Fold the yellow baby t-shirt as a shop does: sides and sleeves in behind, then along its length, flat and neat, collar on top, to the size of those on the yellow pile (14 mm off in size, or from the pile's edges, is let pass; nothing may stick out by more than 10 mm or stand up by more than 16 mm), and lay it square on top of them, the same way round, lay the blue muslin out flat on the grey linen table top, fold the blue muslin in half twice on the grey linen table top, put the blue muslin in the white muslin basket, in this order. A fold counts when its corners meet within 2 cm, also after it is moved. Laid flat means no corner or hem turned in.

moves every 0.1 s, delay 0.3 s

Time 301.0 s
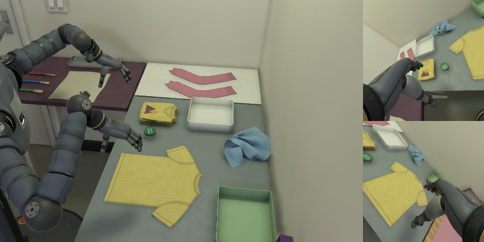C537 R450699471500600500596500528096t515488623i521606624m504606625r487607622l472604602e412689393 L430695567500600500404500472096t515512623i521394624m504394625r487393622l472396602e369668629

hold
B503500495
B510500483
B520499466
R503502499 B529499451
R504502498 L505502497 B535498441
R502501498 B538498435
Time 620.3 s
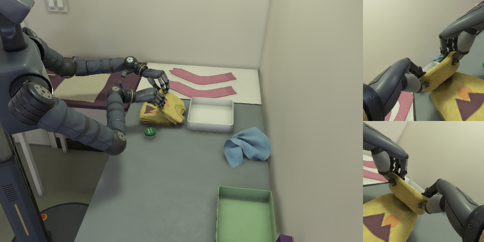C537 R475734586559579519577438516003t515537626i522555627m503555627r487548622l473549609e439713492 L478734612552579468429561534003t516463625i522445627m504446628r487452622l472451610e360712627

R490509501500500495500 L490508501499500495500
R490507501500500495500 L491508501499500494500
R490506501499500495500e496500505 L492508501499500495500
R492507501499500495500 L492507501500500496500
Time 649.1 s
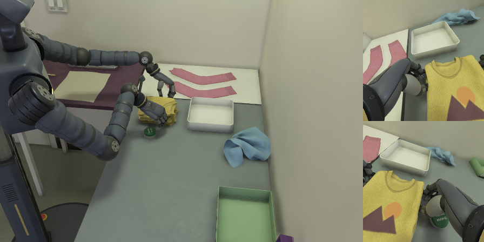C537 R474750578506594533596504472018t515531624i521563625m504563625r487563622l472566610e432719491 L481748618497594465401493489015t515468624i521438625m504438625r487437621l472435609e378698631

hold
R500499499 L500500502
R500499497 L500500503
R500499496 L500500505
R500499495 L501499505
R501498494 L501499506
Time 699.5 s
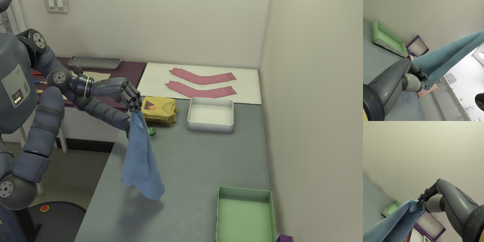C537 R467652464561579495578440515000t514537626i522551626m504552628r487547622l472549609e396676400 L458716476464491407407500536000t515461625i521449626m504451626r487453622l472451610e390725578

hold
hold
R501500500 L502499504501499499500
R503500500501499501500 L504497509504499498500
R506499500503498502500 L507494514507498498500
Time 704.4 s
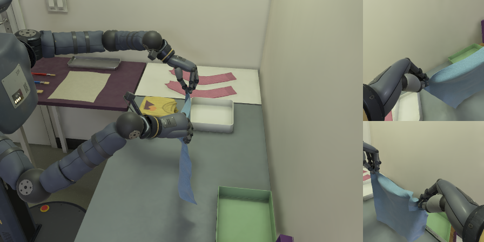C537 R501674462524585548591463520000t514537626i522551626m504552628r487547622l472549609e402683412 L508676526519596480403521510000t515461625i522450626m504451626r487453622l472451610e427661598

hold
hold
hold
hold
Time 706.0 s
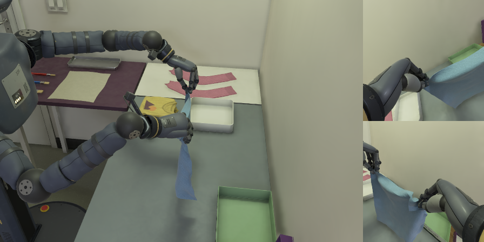C537 R501674462524585548591463520000t514537626i522551626m504552628r487547622l472549609e402683412 L508676526519596480403521510000t515461625i522450626m504451626r487453622l472451610e427661598

hold
hold
hold
hold
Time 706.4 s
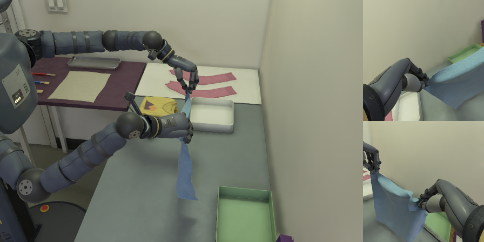C537 R501674462524585548591463520000t514537626i522551626m504552628r487547622l472549609e402683412 L508676526519596480403521510000t515461625i522450626m504451626r487453622l472451610e427661598

hold
hold
R502501501500501501500 L503500501e500495501
R506503502 L506499502501500499500e501495499
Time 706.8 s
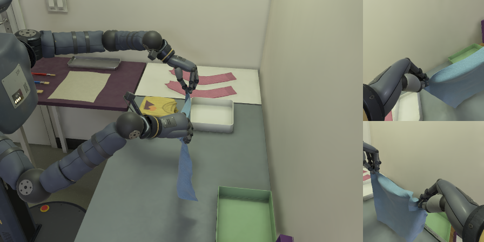C537 R501674462524585548591463520000t514537626i522551626m504552628r487547622l472549609e402683412 L508676526519596480403521510000t515461625i522450626m504451626r487453622l472451610e427661598

R510505504501503501500 L510499503
R512507504501505501500 L513500503500500499500
R514509505501505502500 L514499504500500498500
R514511505502506502500 L514499505
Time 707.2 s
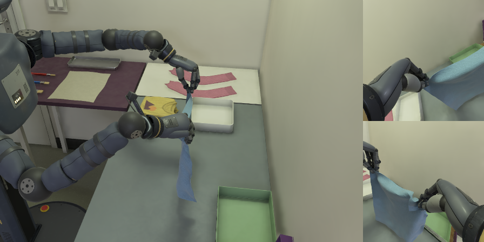C537 R503675462524585548592464518000t514537626i522551626m504552628r487547622l472549609e403683412 L510676527519596481403522511000t515461625i522450626m504451626r487453622l472451610e427660598

R512512506502507502500 L512500506500500498500
R510513506502507503500 L510502506
R508514505502508504500 L508505505500499498500
R505514505502508504500 L505507504
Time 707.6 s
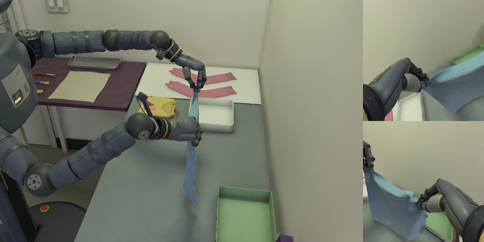C537 R509680464525584548594467509000t514537626i522551626m504552628r487547622l472549609e405683417 L516676529521596481403523511000t515461625i522450626m504451626r487453622l472451610e428660596

R498514504501505503500 L497509503500500499500
R490514503e493508494 L490509503500500498500
R483513503500500501500 L483510503
R479512503500500501500 L478512504499500499500
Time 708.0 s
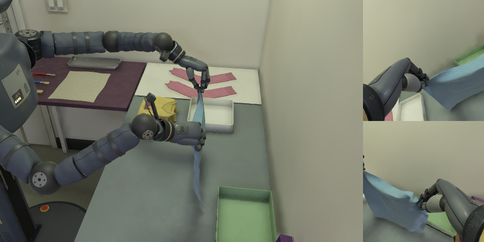C537 R512686467526584547596472498000t514537626i522551626m504552628r487547622l472549609e407685420 L519679531523595481404526510000t515461625i522450626m504451626r487453622l472451610e428661596

R477513503499499502500 L477513504499500498500
R477513503 L477513503500500497500
R476513503499498502500 L476514502500500497500
R476513502498498502500 L475515503500501497500e487508519
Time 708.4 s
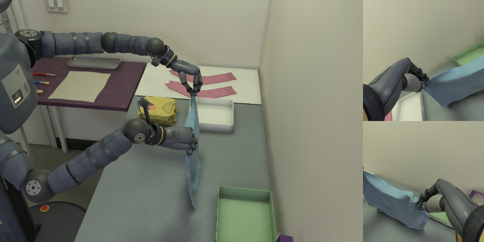C537 R504692468524585547596474498000t514537626i522551626m504552628r487547622l472549609e402690417 L511684532526594480405528510000t515461625i522450626m504451626r487453622l472451610e424665602

R476514502498498502500 L475515503500501497500
R476515503498497502500 L475515503499500497500
R478516503498497501500 L476517502499500498500
R479516503498497501500 L478517502500500498500
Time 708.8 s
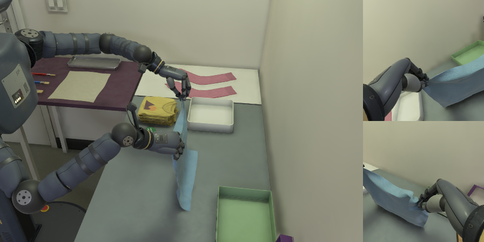C537 R494698469521587545597476500000t514537626i522551626m504552628r487547622l472549609e396695412 L501690533531593480406533510000t515461625i522450626m504451626r487453622l472451610e419670610

R479517503498496502500 L479518502500500497500
R479518503498496502500 L479519503500500497500
R480519502498497502500 L479519503500500498500
R480519503498497502500 L479519502499500498500
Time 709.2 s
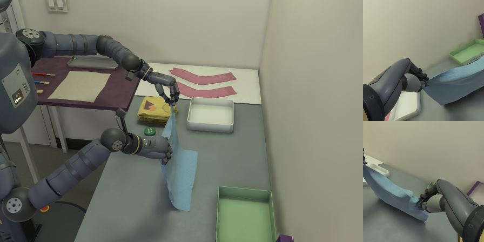C537 R484705470518588543597478505000t514537626i522551626m504552628r487547622l472549609e389699408 L491697534535591479408537510000t515461625i522450626m504451626r487453622l472451610e413675617

R480519502498496502500 L479520503499500498500e487508510
R481519502498496502500 L479520502500500497500
R481519503498497502500 L479520502500500497500
R481519502497497502500 L479520502500500497500
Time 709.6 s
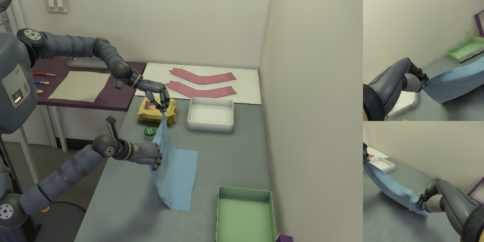C537 R474714471513590541598481511000t514537626i522551626m504552628r487547622l472549609e383702405 L481706535538590478409541509000t515461625i522450626m504451626r487453622l472451610e407681621

R482519502497496502500 L480520503500500497500
R482519503498495503500 L480520503500500496500
R482519502498495503500 L480521502499500496500
R483519502498495503500 L480521502499500496500
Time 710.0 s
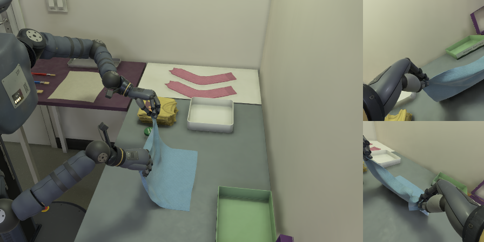C537 R466723472508592538597484517000t514537626i522551626m504552628r487547622l472549609e377704403 L472715536543588478411546509000t515461625i522450626m504451626r487453622l472451610e401685625

R483520502497495503500 L480521502500500496500
R483520502497496503500e493499495 L481521502500500496500e487508504
R485519502498496503500 L483519502500500497500
R487517502498496503500 L485517501500500497500
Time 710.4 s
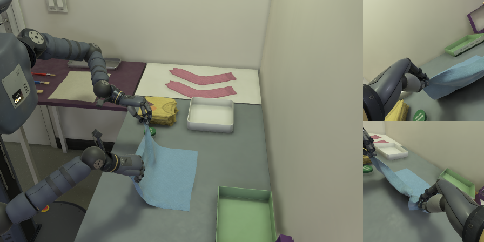C537 R458731473501593536596489525000t514537626i522551626m504552628r487547622l472549609e372705401 L463724537548585478415551509000t515461625i522450626m504451626r487453622l472451610e394691627

R491512501498497502500 L489513501
R494507501 L493509501499500499500
R497504500 L496504501
hold
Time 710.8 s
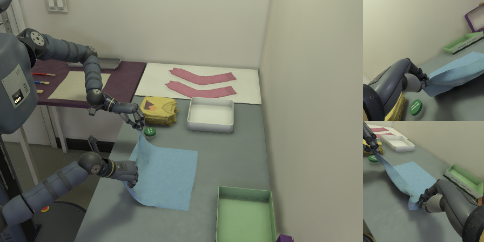C537 R451739474495595532595494531000t514537626i522551626m504552628r487547622l472549609e369706399 L456732538552582478417555509000t515461625i522450626m504451626r487453622l472451610e388695628

R500500500
hold
hold
L500500500
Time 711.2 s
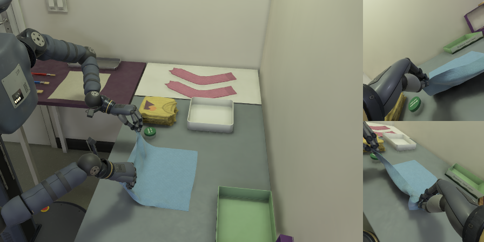C537 R450741474495595532595495532000t514537626i522551626m504552628r487547622l472549609e368706399 L455733538553582477417556508000t515461625i522450626m504451626r487453622l472451610e386696629

R499500500500499501500
L498502500500500499500
R497501500499499502500 L496504500
R495502501498498504500 L493507501500500498500
R494502501498497504500 L491508501500500497500
R493503501497496505500 L489509501500501497500
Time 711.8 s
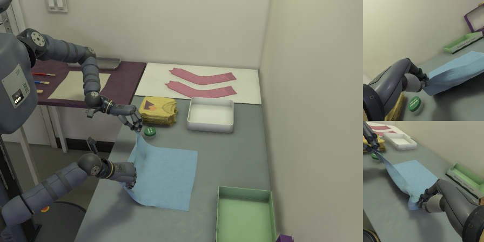C537 R450741474493595531594496533000t514537626i522551626m504552628r487547622l472549609e369706399 L454734538553581477418556508000t515461625i522450626m504451626r487453622l472451610e386696629

R492504501497495506500 L488510501500501497500
R492504502497495507500 L488511502500500496500
R493504502497496506500 L489511502499500496500
R493504502497496506500 L489511501499500497500
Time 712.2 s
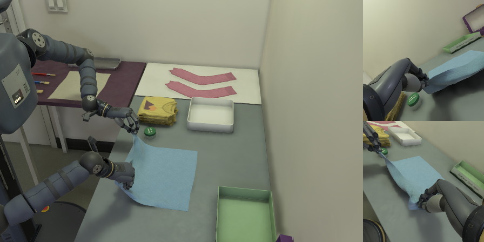C537 R446742474485595527593504537000t514537626i522551626m504552628r487547622l472549609e371705399 L450737539556579477420560509000t515461625i522450626m504451626r487453622l472451610e383698629

R492505501498496506500 L488510501500500497500
R493504501498496506500 L489510501500500496500
R492504501497495506500 L489510501499500496500
R492505502497495506500 L489510502499500496500e495503499
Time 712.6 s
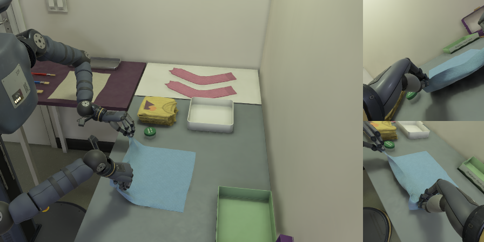C537 R443744475474594521589514543000t514537626i522551626m504552628r487547622l472549609e374704400 L445742539561576476424564509000t515461625i522450626m504451626r487453622l472451610e379701629

R493505502498496505500 L489510502500500496500
R493505501498496505500 L489509501500500496500
R492505501497496505500 L489509501500500496500
R493505501498496505500 L490510501499500496500
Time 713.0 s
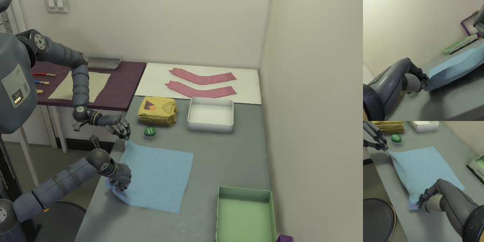C537 R439746475465592516584524548000t514537626i522551626m504552628r487547622l472549609e376704402 L441746540565572476428569508000t515461625i522450626m504451626r487453622l472451610e375703629

R495506501498496505500 L491509501499500496500
R497507501498496503500 L492509501500500496500
R498508501498497502500 L494509501500499496500
R498509500498498501500 L495509501500499497500
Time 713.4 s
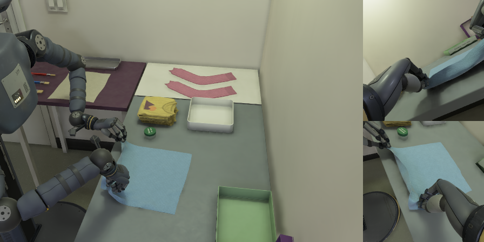C537 R436749475457590510579532552000t514537626i522551626m504552628r487547622l472549609e378704403 L436750540570567475432573508000t515461625i522450626m504451626r487453622l472451610e372705628

R499509500499498499500 L495508500501499497500
R499509500499498496500 L496506500501499497500
R499507500499499493500 L497506500500499497500
R499506500499499491500 L498505500500499497500
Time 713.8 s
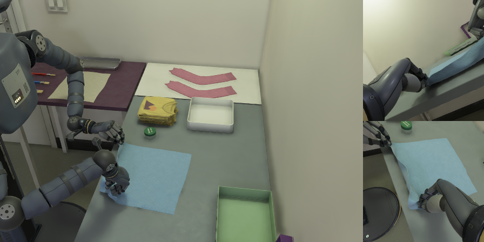C537 R435752475455589506576535555000t514537626i522551626m504552628r487547622l472549609e380704405 L434754541573563476436577507000t515461625i522450626m504451626r487453622l472451610e370708626

R499505500499499492500 L499504500
R500503500500499494500 L500502500500500499500
R500502500500500496500 L500501500
hold
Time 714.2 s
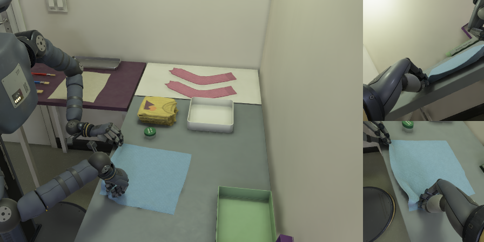C537 R435756475464593504578528556000t514537626i522551626m504552628r487547622l472549609e377705404 L433756541577560477440579507000t515461625i522450626m504451626r487453622l472451610e369710624

R500500500
hold
hold
hold
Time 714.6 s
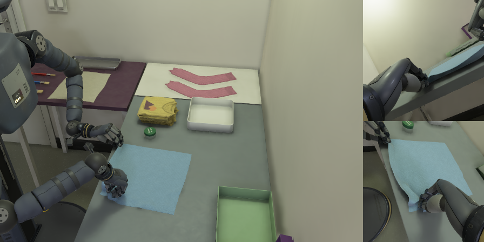C537 R435756475469595503579524556000t514537626i522551626m504552628r487547622l472549609e375706403 L433757541577560477440580507000t515461625i522450626m504451626r487453622l472451610e369711624

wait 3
R499501500499500492500t503525491i498489496m500491495r500501500l500502501
R498503500498500484500t502510496i499503500m499503498r499512501l497509502
R497503500498500482500t501488499i500519500m500519499r499522501l498525502
R497502499499500484500t501476499i500523500m501525499r500528500l500527500
R498502499499500488500t500474499i499524498m501519498
R500502499499500492500t500485499m500512498r501512499
